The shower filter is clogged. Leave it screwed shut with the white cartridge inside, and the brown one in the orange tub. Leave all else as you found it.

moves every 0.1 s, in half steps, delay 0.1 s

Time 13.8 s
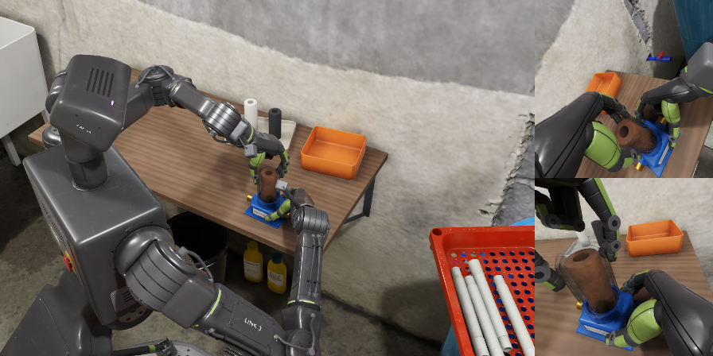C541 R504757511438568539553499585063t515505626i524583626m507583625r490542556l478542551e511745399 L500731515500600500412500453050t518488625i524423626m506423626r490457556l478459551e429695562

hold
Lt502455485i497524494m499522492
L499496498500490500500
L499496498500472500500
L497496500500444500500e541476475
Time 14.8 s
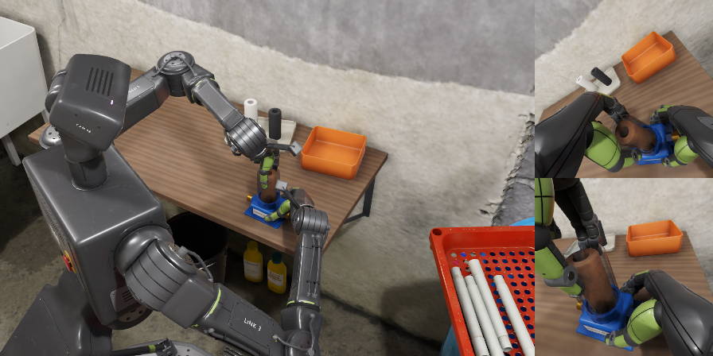C541 R504757511439568540553499585063t515505626i524583626m507583625r490542556l478542551e510745398 L500731514500600500483500401050t518488625i524422626m506423625r490457556l478459551e445679549

Rt504538496r500501500 L496496501500392500500e535430426
L494496499503392500500e530442428
L496494498502392499500
L498494497502392499500
L496496498500392500500
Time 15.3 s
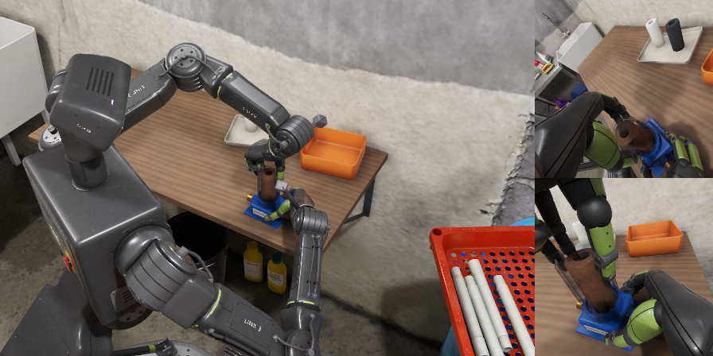C541 R504757511439568540553499585063t516505626i524583626m507583625r490543556l478542551e510745398 L500731514500600500575500434050t517488625i524423625m507423625r490457556l478459551e454664531

L497494500500392500500
L499494498500392500500t502454485i497522494e496518511
L498496497500394500500
L498496497500394500500
L499496498500392500500
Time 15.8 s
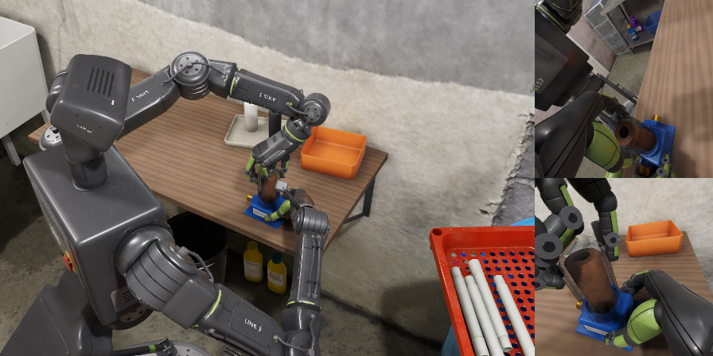C541 R504757511439568540553499585063t516505626i524583626m507583625r490543556l478542551e510746398 L500730513500600500598500520050t515488624i524423625m507423625r490457556l478459551e455671533

L498496501500392500500
L498496501500392500500
L500496500500392500500
L500496500500392500500
L498496501499392498500
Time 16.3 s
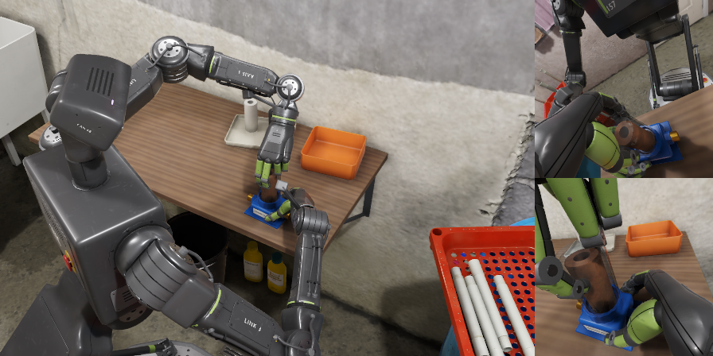C541 R504757511439568540554499584063t516505626i524583626m507583625r490543556l478542551e510745398 L501730514499600501525500597050t514488624i524423625m507423625r490457556l478459551e442669549

L498496501500392497500
L498496501502392499500e430436515
L501496502500392500500
L501496502500404500500t506455485
L498496501502424499500
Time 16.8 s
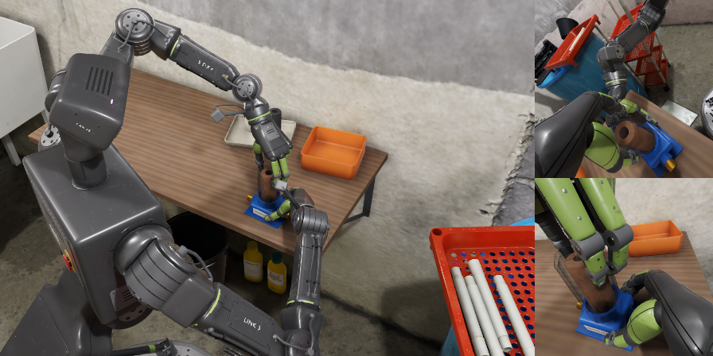C541 R504757511439568540554499584063t516505626i524583626m507583625r490543556l478542551e510745398 L501730514500600500431500573050t514488624i524423625m507423625r490457556l478459551e422655556

L498496501502452499500e501428443
L498496501500478500500
hold
hold
L498496501502502499500t504465492i498517497m499518495
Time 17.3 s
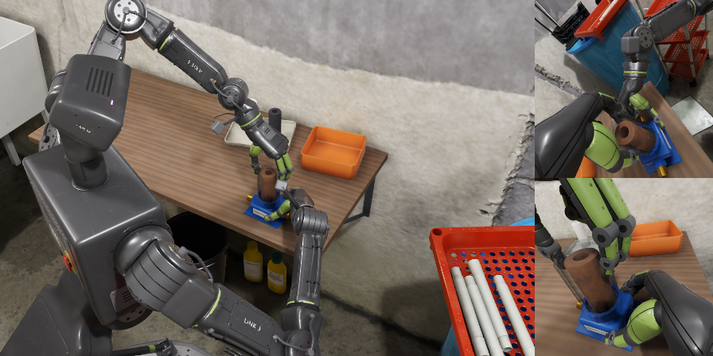C541 R504757511439568540554499584063t516505626i524583626m507583625r490543556l478542551e510745398 L501730514500600499413500549050t515487624i524422625m507423625r490457556l478459551e421640546

L500496500502504499500t501488499i499506500m500506499
L499496498500504500500t500501500i500499500m500499500
L499498498500508500500t499503500i500497500m500497500
L499498498500526500500t499504500i500495500m500495500
L499498498500550500500t499509499i500489500m500489500r500502504l500501501
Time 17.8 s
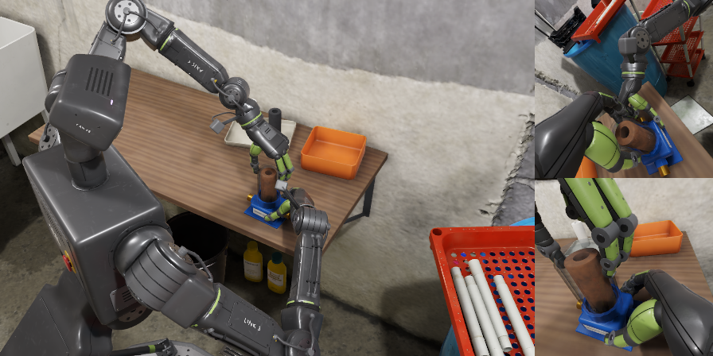C541 R504757511439568540554499584063t516505626i524583626m507583625r490543556l478542551e510745398 L501730514500600500415500553055t516490625i524420626m506421626r490457556l478459551e420642548

L497498500500576500500t500506500i500493500m500493500r500501503l501502505
L498498501500596500500t500502500i500498500r500502507l500501504
L498498501498604501500t500497500m500501499r500500504l500501503
L496498498498606501500r500500504l500500502
L498498497500606500500r500500502
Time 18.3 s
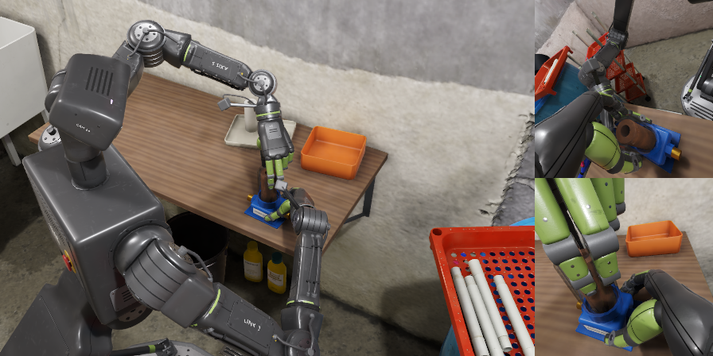C541 R504757511439568540554499584063t516505626i524583626m507583625r490543556l478542551e510745398 L501730515500600500481500598067t515495624i524413626m506413625r490459562l478460556e428663557

L498498497500608500500t500499500r500500502l501500502
L496500498500608500500
L496500498501606502500r500500502l500500502e574512429
L496498498501606502500r500501501
L496496498503606500500r500501501
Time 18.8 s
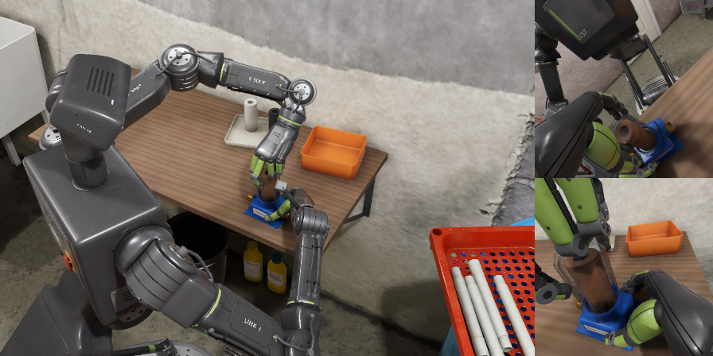C541 R504757511439568540554499584063t516505626i524583626m507583625r490543556l478542551e510746398 L500730514500600499573500569065t515494624i524413626m506413625r490459565l478461558e448672544

Rt502538495m498480495 L497498500503606500500
L497498500503608500500
L497498500502606499500e515474465
L497498500502606499500
L496496501500606500500e496482498
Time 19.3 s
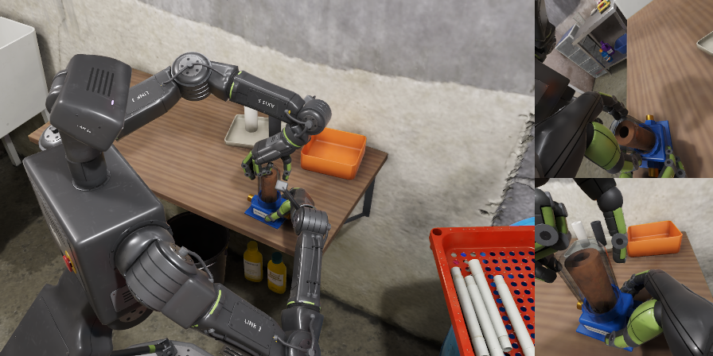C541 R504757511439568540554499584063t515505626i524583626m506583625r490543556l478542551e510745398 L500730514500600499597500476065t515494624i524413626m506413625r490460566l478460559e457670531

L497498502500606500500e487468503
L497498502500606500500e477444500
L496498501500606500500
L496498501500604500500
L497498500500604500500
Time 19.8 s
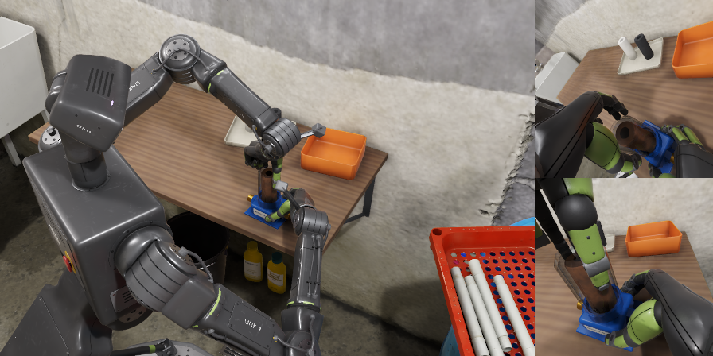C541 R504757511439568540554499584063t515505626i524583626m506583625r490543556l478542551e510746398 L500730514500600500541500409065t515494624i524413626m506413625r490460566l478460559e452659532

L497498500500604500500e449474545
L497498500498604501500
L496498501498606501500
L496498501499606498500
L497498500499604498500
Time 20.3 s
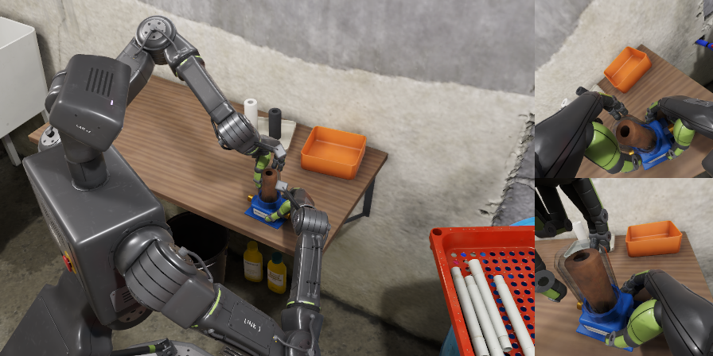C541 R504757511439568540554499584063t515505626i524583625m506583625r490543556l478542551e510745398 L500730514499600500445500416065t515494624i524413626m506413625r490460566l478460559e437655546

L497500500498602501500e425522560
L497500500498596501500
L497498500499590498500e445516534
L498500501499578498500
L500498503498564501500
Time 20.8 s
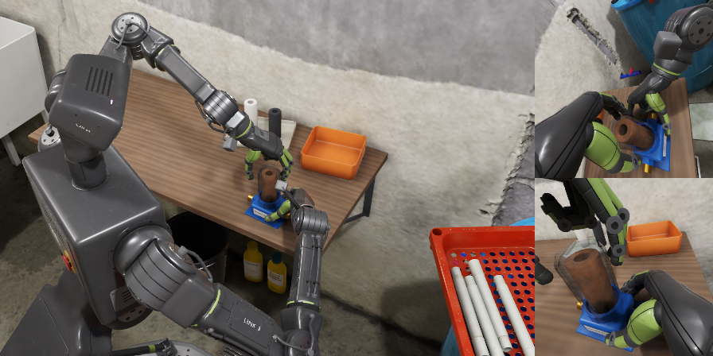C541 R504757511439568540554499584063t515505626i524583625m506583625r490543556l478542551e510745398 L499730514500600501400500495065t515494624i524413626m506413625r490460566l478460559e419659560

L501500502498544501500
L500498500499522498500
hold
hold
hold
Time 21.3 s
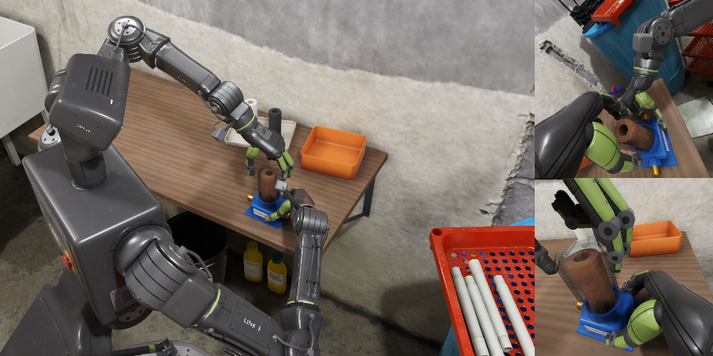C541 R504757511439568540554499584063t515504626i524583625m506583625r490543556l478542551e510745398 L500730514500600500404500529065t515494624i524413626m506413625r490460566l478460559e415663563

L500498500500498500500t500494500i500504499m500505500
L502498499
L502498499500496500500i500505500m500505500
Lt500496500i500500501m500499500
L500498500500498500500t500496500i500499500
L500498500500498500500t500496500e503492495
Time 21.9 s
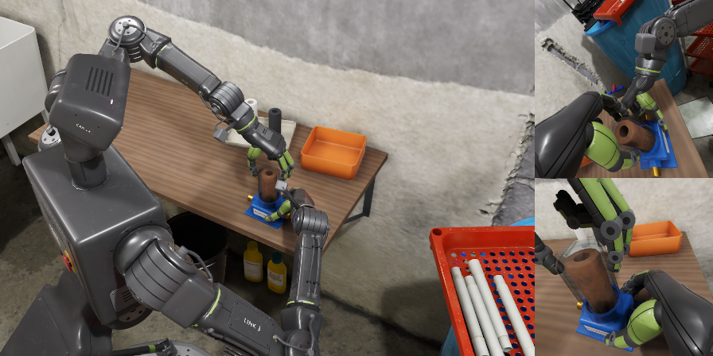C541 R504757511439568540554499584063t515504626i524583625m506583625r490543556l478542551e510745398 L500730514500600500404500527056t515487624i524417626m506416625r490460566l478460559e416663563

L499498498500496500500t500494500i499504500m500504500
L499498498500494500500t501477496i499512499m500512498r500500498l501500499
L499498498502478499500t503462489i498520497m500519495r500500497l501500497
L499498498502460499500t504457486i498521496m499520495
L500498500501438502500t506456485i498523496m499522494r500500497e526488484
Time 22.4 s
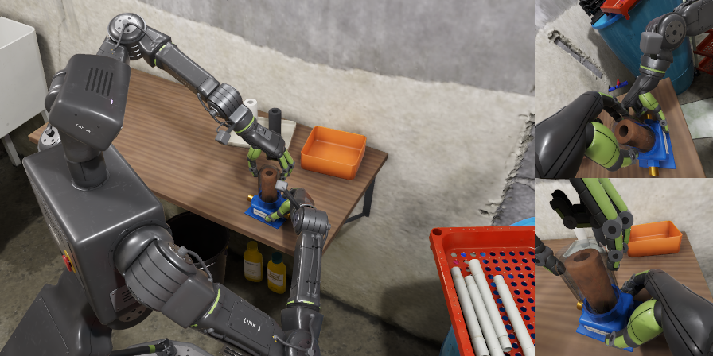C541 R504757511439568540554499584063t515504626i524583625m506583625r490543556l478542551e510745398 L500730514500600500401500514050t514484624i524419625m506419625r490460564l479460557e416660561

L500498500500420500500i498524496r500500497l501499498
L500498500502406499500l501499498
L500498500502398499500r500500497l500500498
L500498500500394500500l500500498e577476433
L498498501500392500500t506456484r500499497l500500498
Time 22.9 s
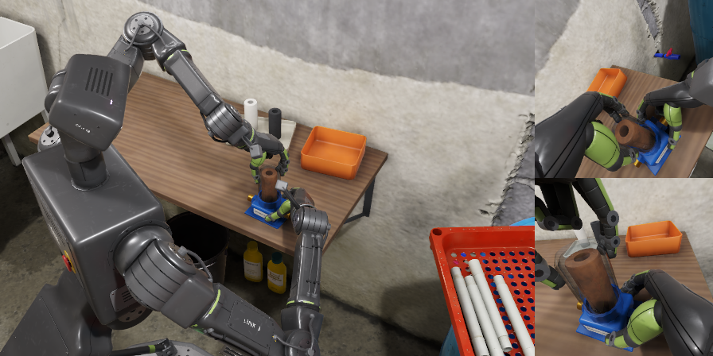C541 R504757511439568540554499584063t515505626i524583625m506583625r490543556l478542551e510745398 L500730514500600500421500438049t514484624i524420625m506420625r490460560l479460554e429656553

Rt502537496m500481496 L498498501503392500500
L498498501503392500500i497523495l500499498
L498498501500392500500r499499498
L497498502500392500500
L497496502501392502500
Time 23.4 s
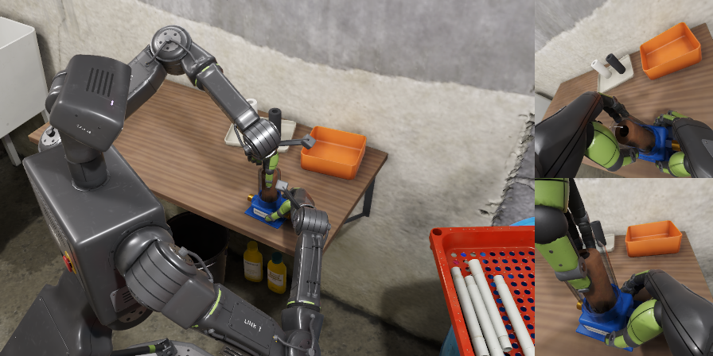C541 R504757511439568540554499584063t516505626i524583625m506583625r490543556l478542551e511746398 L501730514500600499500499400049t514484624i524419625m506420625r490459557l479459551e447656536

L497496502501392502500r500498499
L496496501500392500500e532560492
L496496501500392500500
L495498504501392502500e514526492
L496496501501394502500
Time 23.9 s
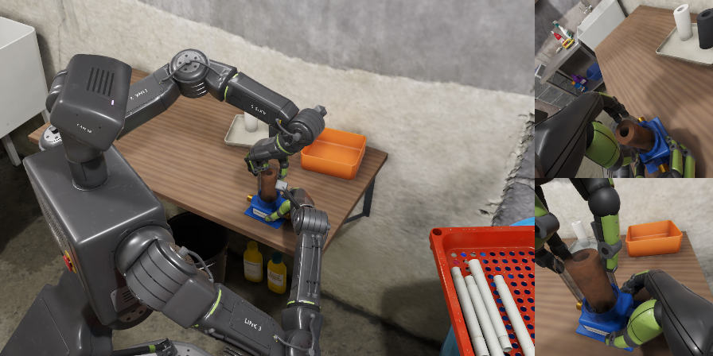C541 R504757511439568540554499584063t515505626i524583625m507583625r490543556l478542551e510745398 L500730514500600500590500456049t514484624i524419625m506420625r490457556l478459551e456668531

L497496500500394500500
L497496502500392500500
L497496502500392500500
L496496501499392498500
L496496501499392498500
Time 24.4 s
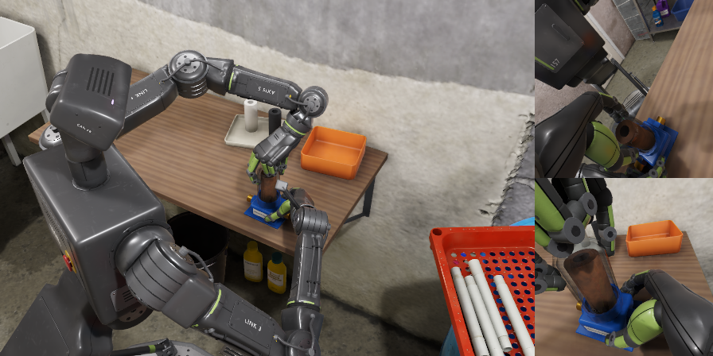C541 R504757511439568540553499585063t515504626i524583625m507583625r490543556l478542551e510745398 L500730514500600501586500552049t514484624i524419625m506420625r490457556l478459551e454671536

L497496500497392500500
L497498500499392498500
L497498500499392498500
L499498498499392498500
L499498498499390498500
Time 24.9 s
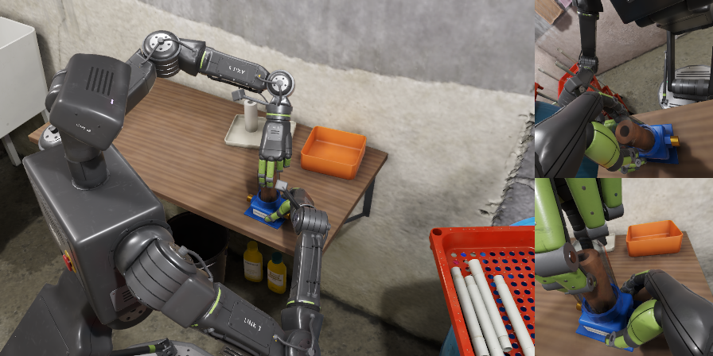C541 R504757511439568540553499585063t515504626i524583625m507583625r490543556l478542551e510745398 L500729514499600501503499600049t514484624i524419625m506420625r490457556l478459551e436668553

L499498498500390497500
L499498498500392497500e444406481
L499498498499406498500
Rt504538496i498478497 L500498497499428498500
L500498500500454500500
